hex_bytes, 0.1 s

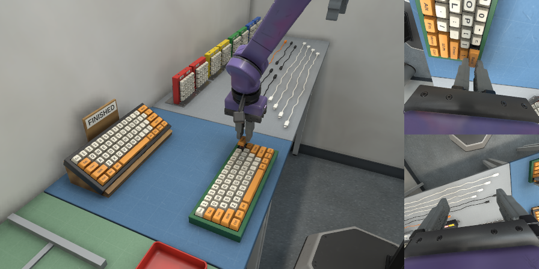R 377 175 871, 0 100 0, -54 0 -84, 94. L 116 443 655, 8 98 16, -89 0 46, 14. Camera 1320, 0 56 83, 100 0 0

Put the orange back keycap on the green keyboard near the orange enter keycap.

800800800800800800000800800800800800800E1D
